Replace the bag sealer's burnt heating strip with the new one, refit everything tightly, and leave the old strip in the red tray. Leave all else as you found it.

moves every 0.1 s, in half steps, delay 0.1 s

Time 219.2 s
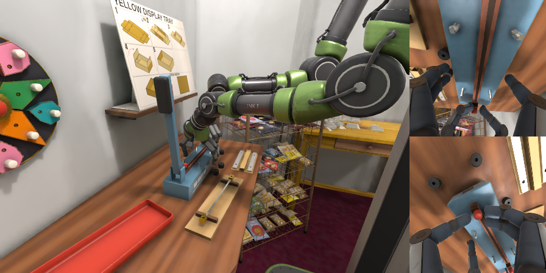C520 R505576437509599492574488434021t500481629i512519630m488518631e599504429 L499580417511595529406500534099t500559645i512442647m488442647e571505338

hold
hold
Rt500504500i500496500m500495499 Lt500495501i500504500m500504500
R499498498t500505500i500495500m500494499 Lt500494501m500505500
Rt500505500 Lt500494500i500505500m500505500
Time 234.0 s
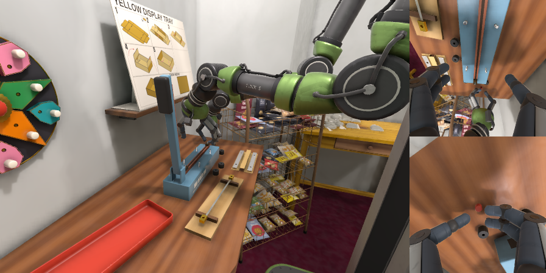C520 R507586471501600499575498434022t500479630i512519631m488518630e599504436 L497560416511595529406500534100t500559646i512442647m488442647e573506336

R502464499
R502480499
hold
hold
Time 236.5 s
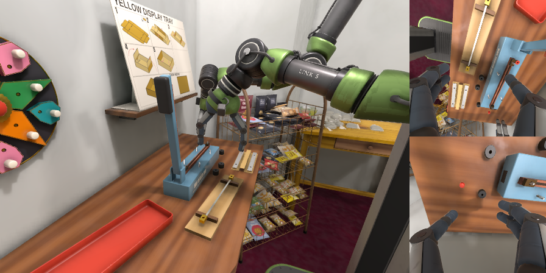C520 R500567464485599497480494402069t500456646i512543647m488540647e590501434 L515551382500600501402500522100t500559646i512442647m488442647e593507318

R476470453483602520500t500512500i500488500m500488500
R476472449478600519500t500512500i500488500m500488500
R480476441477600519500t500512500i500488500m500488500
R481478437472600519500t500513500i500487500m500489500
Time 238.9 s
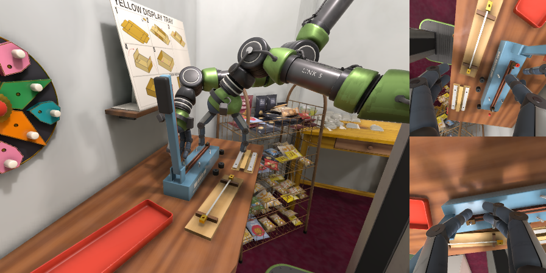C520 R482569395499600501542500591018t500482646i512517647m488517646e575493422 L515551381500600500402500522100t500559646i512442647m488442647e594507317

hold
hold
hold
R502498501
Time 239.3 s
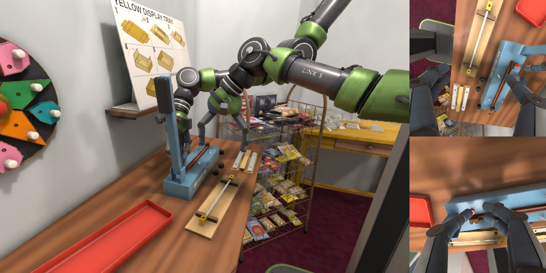C520 R482569394500600500542500591018t500482646i512517647m488517646e572492421 L515551381500600500402500522100t500559646i512442647m488442647e594507317

hold
R502500499
R501504498
R500506494
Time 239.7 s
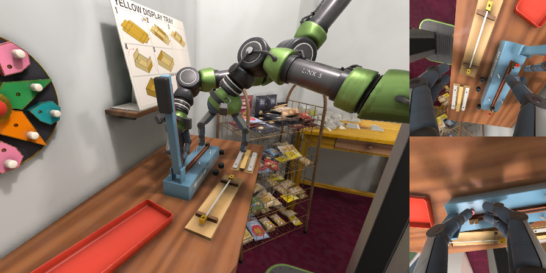C520 R482570394500600500542500591018t500482646i512517647m488517646e572492421 L515551381500600500402500522100t500559646i512442647m488442647e594507317

R500508492
R500510492
R500510492
R498510492500502500500
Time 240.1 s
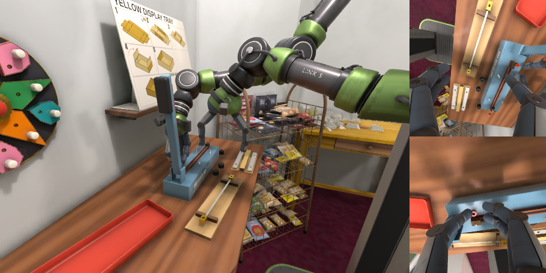C520 R481571393500600500542500591018t500482646i512517647m488517646e571491421 L515551381500600500402500522100t500559646i512442647m488442647e594507317

R498510492
R501510496
R501512498
R502512499
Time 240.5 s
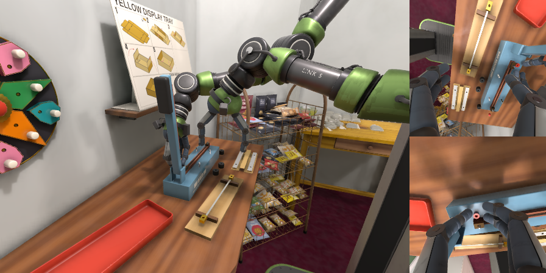C520 R481573392500600500543500590018t500482646i512517647m488517646e569489420 L515551381500600500402500522100t500559646i512442647m488442647e594507317

R502510499
R502506501
hold
R502500501
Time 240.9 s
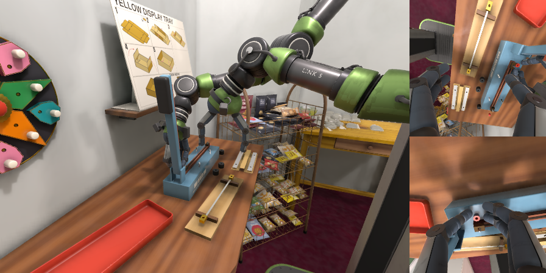C520 R481575392500600500543500590018t500482646i512517647m488517646e568488420 L515551381500600500402500522100t500559646i512442647m488442647e594507317

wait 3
R503498497500498500500
R505498494500494500500
R505500494500492500500
R505502496
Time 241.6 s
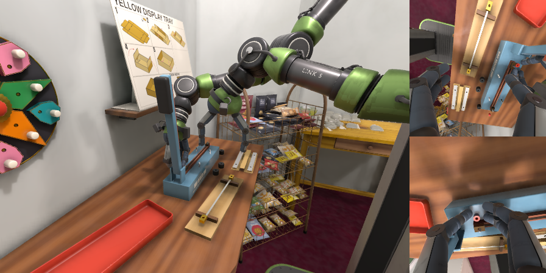C520 R481575391500600500542500591018t500482646i512517647m488517646e568488420 L515551381500600500402500522100t500559646i512442647m488442647e594507317

R504504499
R504506499
R502498501
hold
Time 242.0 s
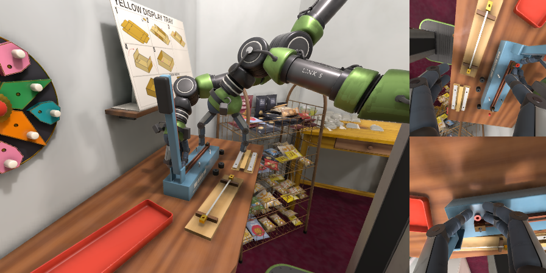C520 R481576391500600500540500592017t500483645i512517647m488517646e567488419 L515551381500600500402500522100t500559646i512442647m488442647e594507317

hold
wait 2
Rt500499500
Rt500502500i500497500m500498500
R504498499t500505500i500495500m500496500
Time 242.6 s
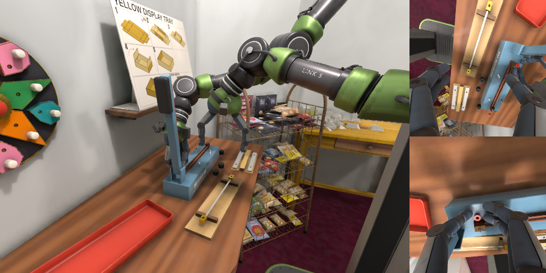C520 R481576391500600500539500592018t500482646i512517647m488517646e567488419 L515551381500600500402500522100t500559646i512442647m488442647e594507317

Ri500495500m500495500
Rt500505500i500494500m500495500
Rt500505500i500494500m500495500
Rt500505500i500494500m500495500
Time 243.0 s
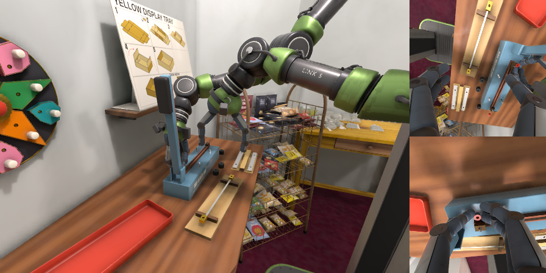C520 R481576391500600500540500592008t500487646i512511647m488512646e568488419 L515551381500600500402500522100t500559646i512442647m488442647e594507317

Rt500506500i500494500m500495500
Rt500503499i500498499m500498499
Rt500505497i500498498m500496498
Rm500495497
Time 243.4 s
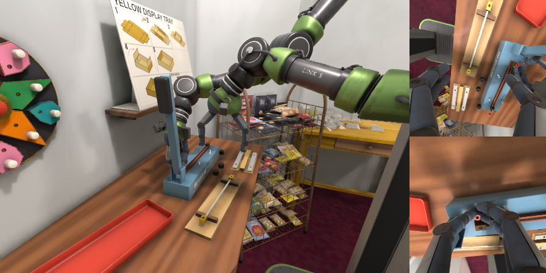C520 R481575391500600500539500592002t500490646i512506647m488511647e568488419 L515551381500600500402500522100t500559646i512442647m488442647e594507317

Rt500506498i500497499m500493498
Rt500503499i500498500m500494498
Ri500499501
hold
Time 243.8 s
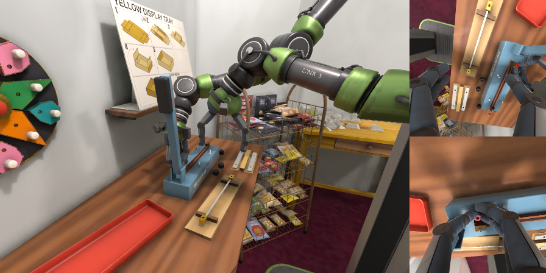C520 R481576391500600500540500592000t500491645i512504645m488511647e568488419 L515551381500600500402500522100t500559646i512442647m488442647e594507317

Rt500503499
hold
hold
R499498504
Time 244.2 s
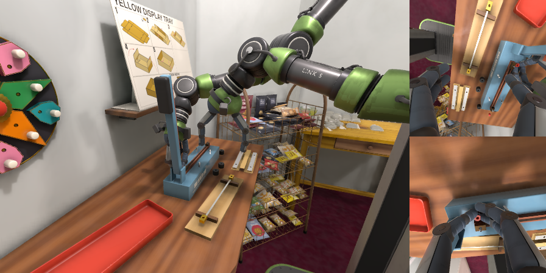C520 R481576391500600500540500592000t500491645i512504646m488511647e568488419 L515551381500600500402500522100t500559646i512442647m488442647e594507317

R498498507
R495498510
R495498510
R497498509
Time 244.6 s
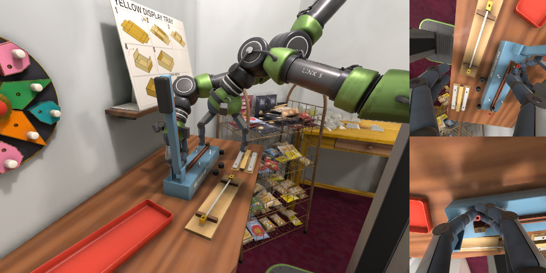C520 R480576392500600500540500592000t500491645i512504646m488511647e567487420 L515551381500600500402500522100t500559646i512442647m488442647e594507317

hold
hold
hold
hold
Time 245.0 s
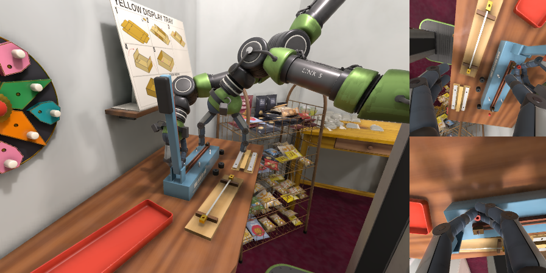C520 R480576393500600500540500592000t500491645i512504646m488511647e566487420 L515551381500600500402500522100t500559646i512442647m488442647e594507317

hold
Rt500501500m500497499
Rt500501500m500499500
Rt500499500i500502500m500502500
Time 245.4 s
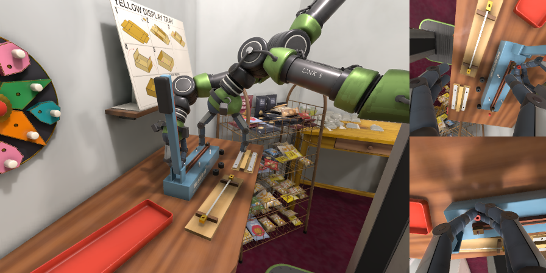C520 R480576393500600500540500592000t500490646i512504646m488511647e566487420 L515551381500600500402500522100t500559646i512442647m488442647e594507317

Rt500497500i500503500m500503500
Rt500496500i500505500m500504500
Rt500492499i500511500m500507499
Rt500494500m500504500
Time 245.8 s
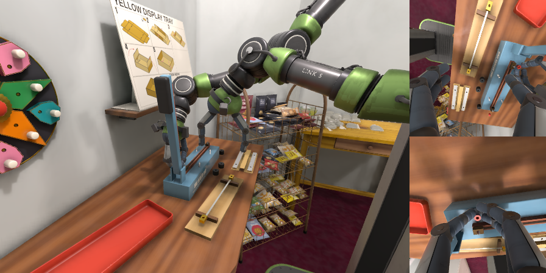C520 R480576393500600500540500592006t500487646i512507646m488514647e566487420 L515551381500600500402500522100t500559646i512442647m488442647e594507317

Rt500496500m500501500
hold
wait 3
R506498498
R508498493500502500500
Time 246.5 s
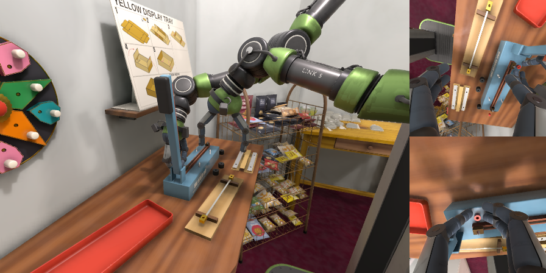C520 R480576393500600500540500592017t500482646i512516646m488516647e566487420 L515551381500600500402500522100t500559646i512442647m488442647e594507317

R510498493
hold
R506498498500502500500
hold
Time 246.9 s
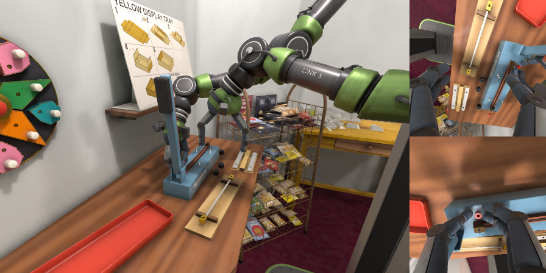C520 R481576392500600500540500592017t500482646i512516646m488516647e567488420 L515551381500600500402500522100t500559646i512442647m488442647e594507317

hold
hold
R501500502t500505500i500496501m500494500
R501500504
R501500504t500505500i500496500m500494499
